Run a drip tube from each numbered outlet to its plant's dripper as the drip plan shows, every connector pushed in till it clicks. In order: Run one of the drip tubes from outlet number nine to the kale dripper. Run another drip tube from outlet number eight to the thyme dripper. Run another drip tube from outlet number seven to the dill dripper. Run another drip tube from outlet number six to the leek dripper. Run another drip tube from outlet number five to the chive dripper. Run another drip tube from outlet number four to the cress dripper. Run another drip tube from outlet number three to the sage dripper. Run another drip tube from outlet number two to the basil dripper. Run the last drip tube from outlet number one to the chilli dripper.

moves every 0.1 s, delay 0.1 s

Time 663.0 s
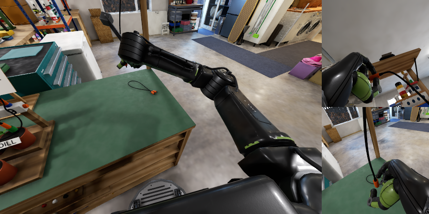C548 R460560369435567535547500588014t517527606i518567608m506543574r490540566l478539559e549557324 L445442368506500600500600500002t518466606i518444608m506455562r490457556l478458551e401506268

Ri500495500
Rt500501500i500495500
Rt500502500i500495500
Rt500503500i500495500
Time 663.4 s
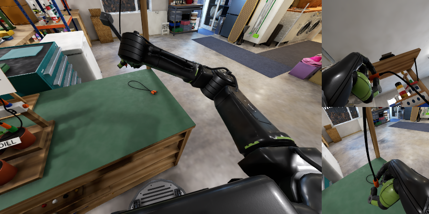C548 R460560369435567535547500588008t517529606i518561608m506543574r490540566l478539559e549557324 L445442368506500600500600500002t518466606i518444608m506455562r490457556l478458551e401506268

Rt500504500i500495500
Rt500504500i500495500
Rt500504500i501495500
Rt500500499i500498498
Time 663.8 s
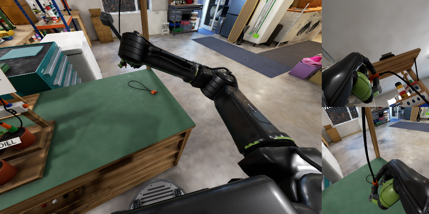C548 R460560369435567535547500588003t517532607i518557609m506543574r490540566l478539559e549557324 L445442368506500600500600500002t518466606i518444608m506455562r490457556l478458551e401506268

Rt501503497i501496496m500500498r500500498l501500499
Rt501506496i501493495m500500497r500500497l501500497
Rm500500497
Rt501507497i502491496m500500497r500500497l501500498
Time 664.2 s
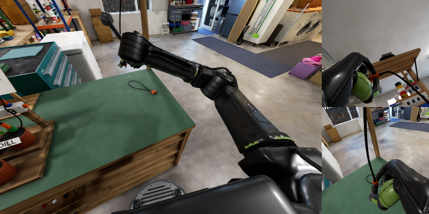C548 R460560369435567535547500588002t518534606i518557608m506543572r490540563l479539557e549557324 L445442368506500600500600500002t518466606i518444608m506455562r490457556l478458551e401506268

Rm500500497r500500497l500500498
Rt500506497m500500497l500500498
Rm500500497r500500497l500500498
hold
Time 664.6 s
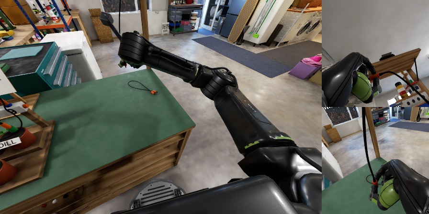C548 R460560369435567535547500588001t518533606i519557608m506544568r491540560l479540554e549557324 L445442368506500600500600500002t518466606i518444608m506455562r490457556l478458551e401506268

Rm500500497r500501497l500501498
hold
Rm500500497l500501498
Rm500501498r499501499l500501499
hold
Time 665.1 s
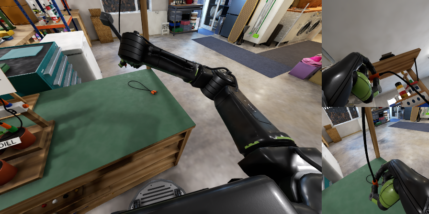C548 R460560369435567535547500588002t518534606i519557608m506544564r490541557l478541552e549557324 L445442368506500600500600500002t518466606i518444608m506455562r490457556l478458551e401506268

hold
Rm500501499r500502499l500501499
hold
R502499499
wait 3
L496519498t501494498i501506496
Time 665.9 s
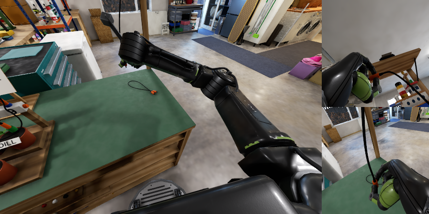C548 R460560369435567535547500588002t518534606i519557608m506545562r490543556l478542551e550557324 L445442368506500600500600500002t518466606i518444608m506455562r490457556l478458551e401506268

R504496500501500500500 L490539496499500500500t501495498
R515484504505501497500 L482545494496499499500e472523491
R528469508510501494500 L478541491493498498500t501494498e475514482
R536462509512501493500 L475534488488497497500i501507496
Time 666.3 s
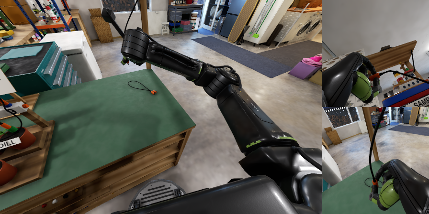C548 R465556371437567539548494588002t518534606i519557608m506545562r490543556l478542551e552556324 L439458366505504600501600496002t518466606i519444607m506455562r490457556l478458551e393514266

R538462509512501493500 L473528486485496497500t501493497
R538462510512501493500e526482497 L472522486484496497500t501492497
R536463511512501493500e528481495 L471519488483496497500t501491496i502508495
R536463511512501493500 L471517488483496497500
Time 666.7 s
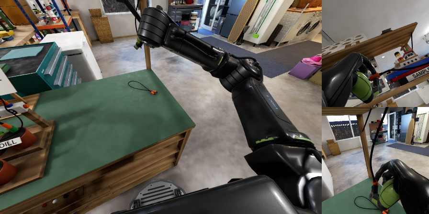C548 R483537377446565554547470583002t518534606i519557608m506545562r490543556l478542551e566546323 L424472360499528596508596472002t518466607i519444607m506455562r490457556l478458551e383514252

R536464510511501493500 L472518488483495497500t501492496
R536463510512501493500 L473516487483495497500
R536463510512501493500 L475517488483495496500e498494483
R535462510512501493500 L480518490483496496500
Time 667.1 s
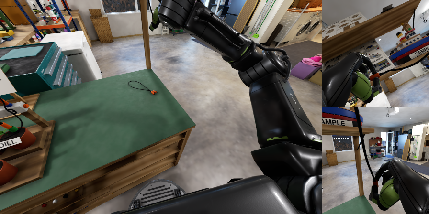C548 R497523381454561564544453577002t518534606i519557608m506545562r490543556l478542551e574541320 L413480356495549587514587452002t518466606i520444607m506455562r490457556l478458551e381513246

R533461509513501492500e521488490 L486519491483496497500
R527458509514502492500e515486491 L494522494483495497500t501493497i500507496
R520455508515502492500e507487494 L502523495484495497500
R509454505516501491500t502506497e500485496 L509525496484495497500t501492496
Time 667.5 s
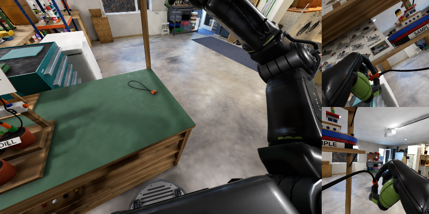C548 R510503386463551578537432563002t518534606i520557608m506545562r490543556l478542551e583534316 L407492352493571570523569432002t519466607i519444607m506455562r490457556l478458551e382510243

R499453503516501490500 L515527498483495496500
R488453501516501491500 L523528500483496496500
R481454499516501491500 L530530501484496497500
R475456498515502491500e474480500 L534531502484495497500e522485520
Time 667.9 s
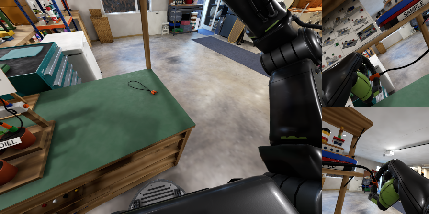C548 R508484388470538587528416547002t519533607i520557608m506545562r490543556l478542551e579529315 L415504351493585552531551420002t519466606i519444607m506455562r490457556l478458551e386507246

R472456497515502492500e471478499 L536532503484495496500t500493497i501506497e525486522
R472456496515501492500e470480498 L537531502484496497500i501507497e525489525
R472457496515501492500e470482497 L537531502484496497500i501506497e526492527
R471457496515501492500e468482495 L537531503484496496500t501496498i501504498e528495528
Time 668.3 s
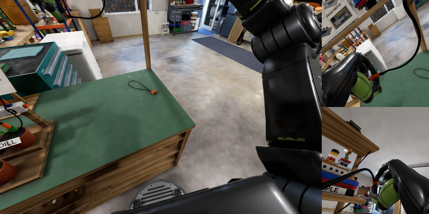C548 R496465388476522595516405526002t519533607i520557608m506545562r490543556l478542551e567519315 L431519352495595529538529412002t518466606i519443608m506455562r490457556l478458551e396501255

R471457497515501491500 L537533504484496496500t501497499m500500501r500500501l501500501e529498529
R472457497515501491500 L536532503484496497500
R474460497514501492500 L534529502486496497500m500501502r500500501l501501501
R484476497509500496500 L521518501491497498500t500496498r500500501
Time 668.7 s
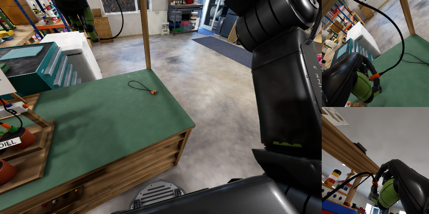C548 R482443388480502598501400503002t519533607i520557608m506545562r490543556l478542551e548510310 L449535352500600503546503411002t519466607i519443608m506455564r490457557l479458552e411500270

R495492498
R501498498 L501499498
L501498498
Ll500500501
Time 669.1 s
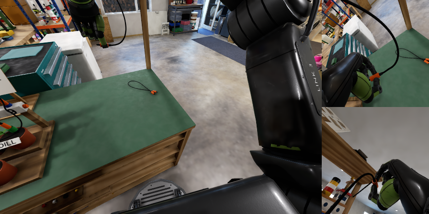C548 R480441387480500598500400500002t519533607i520557608m506545562r490543556l478542551e546509310 L450537352500600500547500412002t519466607i519443608m506456565r490458557l479459552e413501272

hold
L500499500
L501500500
L501499500
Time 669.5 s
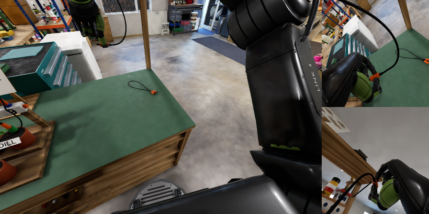C548 R480441387480500598500400500002t519533607i520557608m506545562r490543556l478542551e546509310 L450537353500600500547500412002t519466607i519443608m506456565r490458558l478459553e413501272

hold
hold
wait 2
Lt500498499i500502499
Lt501500500i500501500
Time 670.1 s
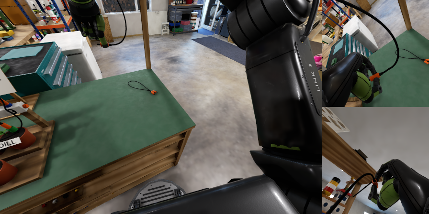C548 R480441387480500598500400500002t519533607i520557608m506545562r490543556l478542551e546509310 L450537353500600500547500412002t519467607i519443608m506456565r490457558l478459553e413501272

Lt500502500i500498500
Lt500504500i500496499
Lt499510499i499488499m500500502r500500502l500500502
Lt498510500i498487500m500501506r500500503l501502503
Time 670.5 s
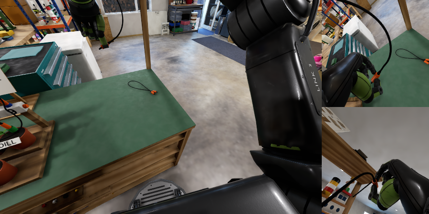C548 R480441387480500598500400500002t519533607i520557608m506545562r490543556l478542551e546509310 L450537353500600500547500412007t519470607i519440607m506456565r490458558l478459553e413501272

Lt498506500m500500506r500502506l500502503
Li499497500m500500506l500502503
Lm500500504r500502503l500501502
Lr500500502l501500502
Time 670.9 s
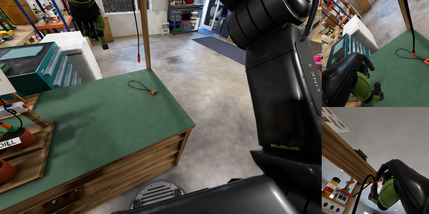C548 R480441387480500598500400500002t519533607i520556608m506545562r490543556l478542551e546509310 L450537353500600500547500412020t517478607i517429608m506456573r490460564l478462557e413501272

Lr500500502
Lm500500501
Rt500507496 L495499491501500499500l500500501
L485497476503498497500
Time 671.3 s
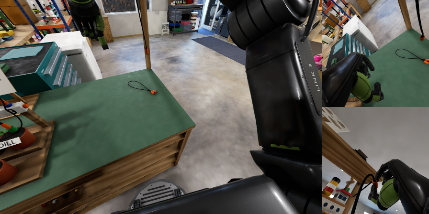C548 R480441387480500598500400500002t519533607i520557608m506545562r490543556l478542551e546509310 L450537353500600500547500412020t517478607i517429608m506457574r490460566l479461559e413501272

L484500474505496494500
L493508486508494491500
L503515498509493489500e485506492
L508517503510492488500
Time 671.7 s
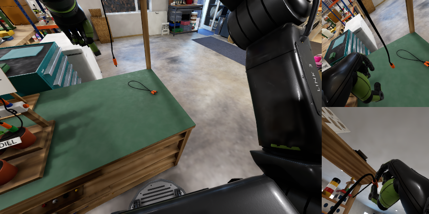C548 R480441387480500598500400500002t519533607i520557608m506545562r490543556l478542551e546509311 L446539346511599511553503415020t517478607i517429608m506457574r490460566l479461559e402502265

L509517503510492487500
L508517502510492487500
L508517501510492488500
L508518502511492488500
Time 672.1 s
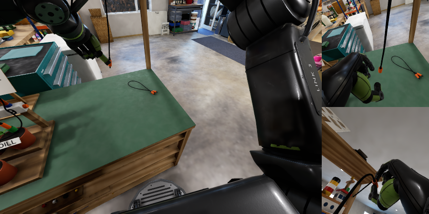C548 R480442388480500598500400500002t519533607i520557608m506545562r490543556l478542551e546509310 L450547348527592528564504423020t517478607i517429608m506457574r490460566l479461559e397505263

L508518502510492487500
L509518502510492487500
L508518502510492488500e497509506
L508518502510492488500e498510508
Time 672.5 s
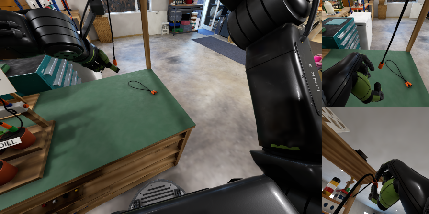C548 R480441387480500598500400500002t519533607i520557608m506545562r490543556l478542551e546509310 L454555350539580545573503432020t517478607i517429608m506457574r490460566l479461559e394510264

L507513501508494490500e499510508
L504505500504497495500
hold
L501499499
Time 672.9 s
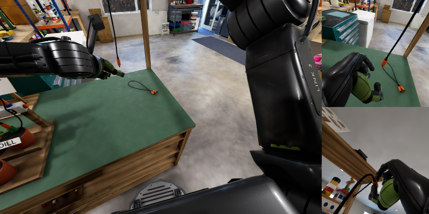C548 R480442387480500598500400500002t519533607i520557608m506545562r490543556l478542551e546509310 L456559351544571555578500437020t517478607i517429608m506457574r490460566l479461559e393513267

L501499499
hold
hold
hold
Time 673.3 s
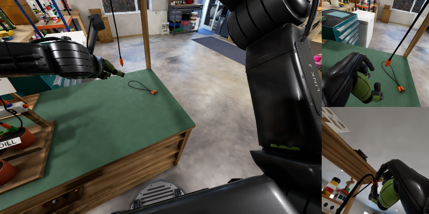C548 R480441387480500598500400500002t519533607i520557608m506545562r490543556l478542551e546509310 L456559351544571555578500437020t517478607i517429608m506457574r490460566l479461559e393513267

hold
hold
hold
hold
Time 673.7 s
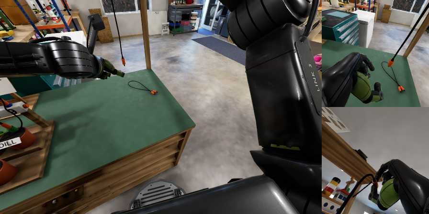C548 R480441387480500598500400500002t519533607i520557608m506545562r490543556l478542551e546509310 L456559351544571555578500437020t517478607i517429608m506457574r490460566l479461559e393513267

hold
hold
hold
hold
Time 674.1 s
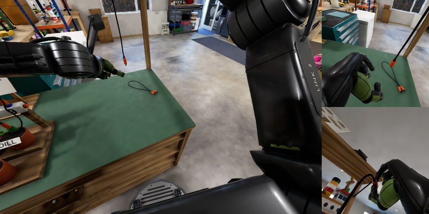C548 R480441387480500598500400500002t519533607i520557608m506545562r490543556l478542551e546509310 L456559351544571555578500437020t517478607i517429608m506457574r490460566l479461559e393513267

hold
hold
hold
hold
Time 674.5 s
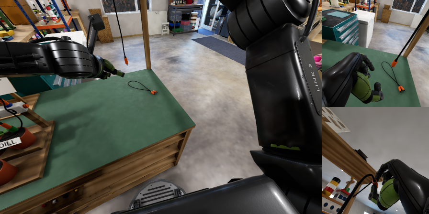C548 R480441387480500598500400500002t519533607i520557608m506545562r490543556l478542551e546509310 L456559351544571555578500437020t517478607i517429608m506457574r490460566l479461559e393513267

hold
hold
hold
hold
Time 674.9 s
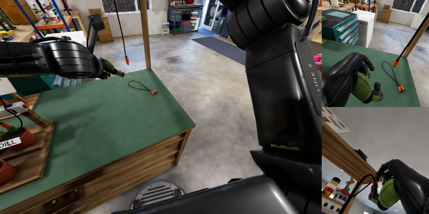C548 R480441387480500598500400500002t519533607i520557608m506545562r490543556l478542551e546509310 L456559351544571555578500437020t517478607i517429608m506457574r490460566l479461559e393513267

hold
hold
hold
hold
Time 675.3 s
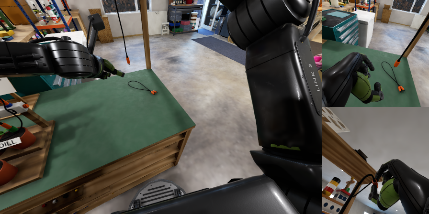C548 R480441387480500598500400500002t519533607i520557608m506545562r490543556l478542551e546509310 L456559351544571555578500437020t517478607i517429608m506457574r490460566l479461559e393513267

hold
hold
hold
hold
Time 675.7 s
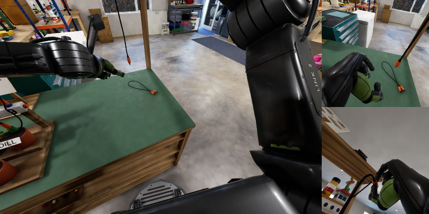C548 R480441387480500598500400500002t519533607i520557608m506545562r490543556l478542551e546509310 L456559351544571555578500437020t517478607i517429608m506457574r490460566l479461559e393513267

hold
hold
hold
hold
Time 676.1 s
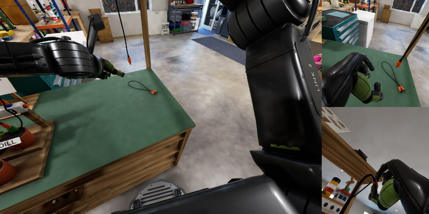C548 R480441387480500598500400500002t519533607i520557608m506545562r490543556l478542551e546509310 L456559351544571555578500437020t517478607i517429608m506457574r490460566l479461559e393513267

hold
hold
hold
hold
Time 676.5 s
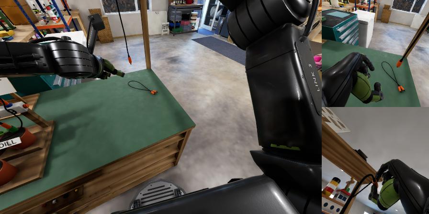C548 R480441387480500598500400500002t519533607i520557608m506545562r490543556l478542551e546509310 L456559351544571555578500437020t517478607i517429608m506457574r490460566l479461559e393513267

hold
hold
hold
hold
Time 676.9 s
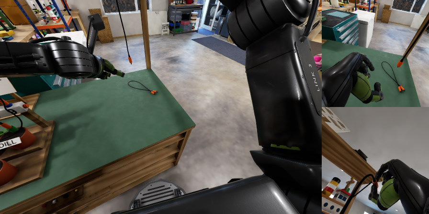C548 R480441387480500598500400500002t519533607i520557608m506545562r490543556l478542551e546509310 L456559351544571555578500437020t517478607i517429608m506457574r490460566l479461559e393513267

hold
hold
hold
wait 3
L506497513506500499500
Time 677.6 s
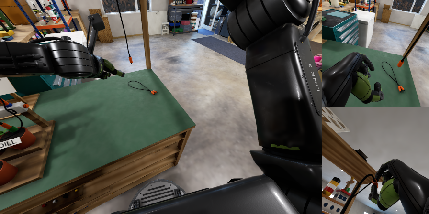C548 R480441387480500598500400500002t519533607i520557608m506545562r490543556l478542551e546509310 L456559351544571555578500437020t517478607i517429608m506457574r490460566l479461559e393513267

L511496527513500499500
L514497532515501500500
L513496530514501500500e508520522
L508496517e504517515
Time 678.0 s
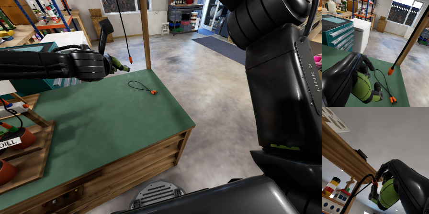C548 R480442388480500598500400500002t519533607i520557608m506545562r490543556l478542551e546509310 L460558363545560566577511437020t517478607i517429608m506457574r490460566l479461559e396517273

L503498504503500499500e500508505
hold
L500499498
hold
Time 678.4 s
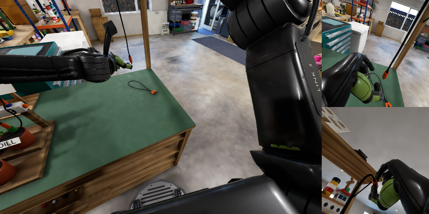C548 R480441387480500598500400500002t519533607i520557608m506545562r490543556l478542551e546509310 L461557366545557569577513438020t517478607i517429608m506457574r490460566l479461559e397521277

hold
L508499508
L514498515
L513497514
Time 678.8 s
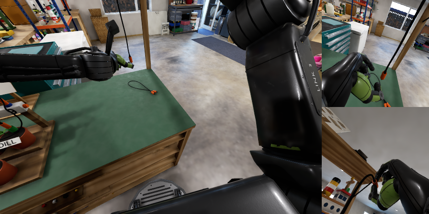C548 R480441387480500598500400500002t519533607i520557608m506545562r490543556l478542551e546509310 L464557369546557569577513438020t517478607i517429608m506457574r490460566l479461559e398521278

L509497509
L505498503501500500500
hold
hold
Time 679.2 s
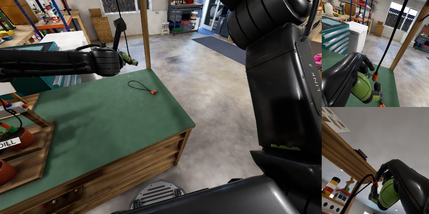C548 R480441387480500598500400500002t519533607i520557608m506545562r490543556l478542551e546509310 L466556372546556569577513438020t517478607i517429608m506457574r490460566l479461559e402521281

hold
L501499500t501495500i501505500
hold
L501499500i500505500
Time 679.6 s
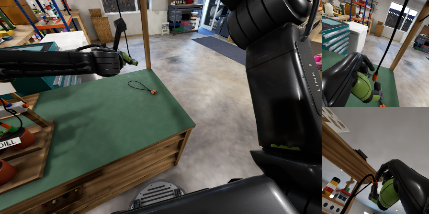C548 R480441387480500598500400500002t519533607i520557608m506545562r490543556l478542551e546509310 L467556373546556569577513438016t517475607i517431608m506457574r490460566l479461559e403521281

Lt500498500i500505500
Li501505500
Lt500498500i501505500
Lt500497500i501505500
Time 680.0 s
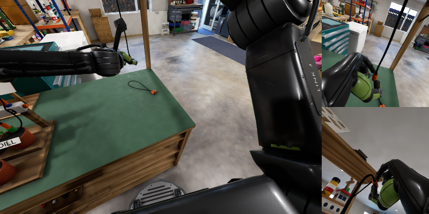C548 R480441387480500598500400500002t519533607i520557608m506545562r490543556l478542551e546509310 L467556373546556569577513438010t517472607i518437608m506457574r490460566l479461559e403522282

Lt500496500i500505500
Lt500496500i500505500
Lt500496500i500505500
Lt500501499i500501499
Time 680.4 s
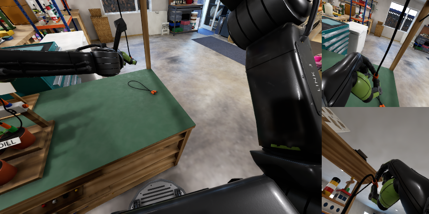C548 R480441387480500598500400500002t519533607i520557608m506545562r490543556l478542551e546509310 L467556373546556569577513438003t517468607i518443608m506457574r490460566l479461559e403522282

Lt501498498i501503498m500500499r500500499
Lt501495496i501505496m500500497r500500497l500499498
Lt501492496i501506496l501500497
Lt500494497i501507496m500500497r500500497l501499497
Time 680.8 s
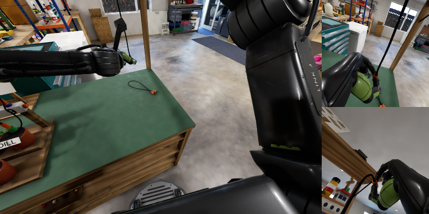C548 R480441387480500598500400500002t519533607i520557608m506545562r490543556l478542551e546509310 L467556373546556569577513438002t518467606i519443608m506457572r491460564l479461558e403522282

Lt500493497i502509496m500500497r500500497l501499497
Lm500500497
Lm500500497r499500497l500500498
hold
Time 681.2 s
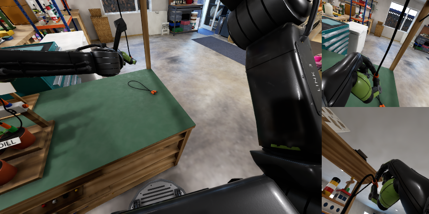C548 R480441387480500598500400500002t519533607i520557608m506545562r490543556l478542551e546509310 L467556373546556569577513438002t518467607i519443608m506457569r491460561l479460555e403522282

Lt500496498i500505498r500500499l500500499
Lt500499500i500501500m500500501r501500501l500500501
Lt500502500i500498500
Lt500504500i500496499
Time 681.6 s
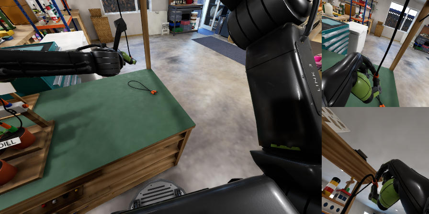C548 R480441387480500598500400500002t519533607i520557608m506545562r490543556l478542551e546509310 L467556373546556569577513438002t518467607i519443609m506457568r491460560l479460554e403522282

Lt500507500i499491499m500500502r500500502l501500501
Lm500500504l500500502
Lt500501500i499496500m500500504r499500502l500500503
Lt499498499m500500503r499500502
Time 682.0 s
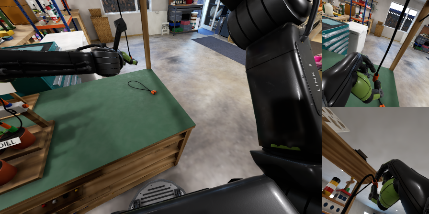C548 R480441387480500598500400500002t519533607i520557608m506545562r490543556l478542551e546509310 L467556373546556569577513438013t518474607i518434608m506457572r491460562l479460556e403522282

Lm500500502l500500502
Lr500500502l500500502
Lr500500502
Lr500500502
Ll500501501
hold
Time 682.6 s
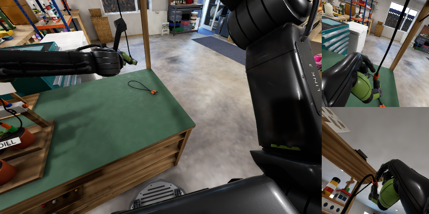C548 R480441387480500598500400500002t519533607i520557608m506545562r490543556l478542551e546509310 L467556373546556569577513438011t517471606i518434608m506457574r490460566l478461560e403522282

hold
hold
hold
L501499498
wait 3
Lt500496500i500505500
L501499500
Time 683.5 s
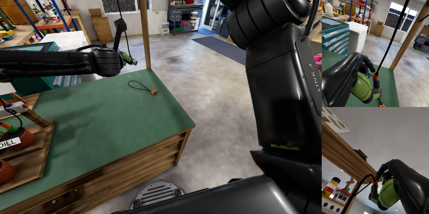C548 R480441387480500598500400500002t519533607i520557608m506545562r490543556l478542551e546509310 L467556372546556569577513438011t517471606i518435608m506457574r490460566l478461560e403522282

Lt500496500i500505500
Li500505500
Lt500498500i500505500
Lt500498500i500505500
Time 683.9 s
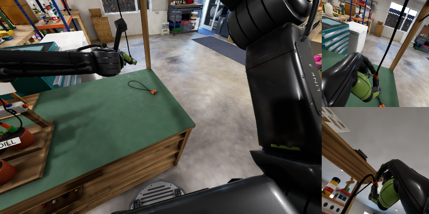C548 R480441387480500598500400500002t519533607i520557608m506545562r490543556l478542551e546509310 L467556373546556569577513438003t517467606i518442608m506457574r490460566l478461560e403522282

Lt500501500i500501499
Lt501498498i501503497m500500499r500500499l501499498
Lt501496497i501505496m500500497r500500497
Li501504498l501500497
